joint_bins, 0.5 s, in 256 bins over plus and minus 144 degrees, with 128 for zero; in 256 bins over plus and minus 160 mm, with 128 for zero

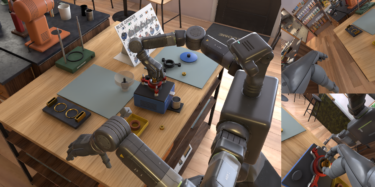R joints 102 23 -109 57 125 -116 -148, 490 -213 182, 0 1 -100, -100 -4 0, 29, tips 15 25 124, 24 68 125, 6 69 125, -10 40 66, -22 39 59. L joints 11 109 19 94 106 -78 10, 398 487 408, 0 0 -100, -100 0 0, 96, tips 15 12 123, 21 -106 124, 4 -106 125, -13 -107 122, -28 -104 102. Torso joints 297. Base. Camera 27 858 1142, 34 -65 -68, -90 -44 -2

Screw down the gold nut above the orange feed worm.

128 128 128 128 129 128 130 46 128 135 127 127 125 128 128 125 128 128 128 128 128 128 128 128 128 128 128 128 128 128 255 128 128 128 128 128 128 128 128 128 128 128 128 128 128 128 128 128 128 128
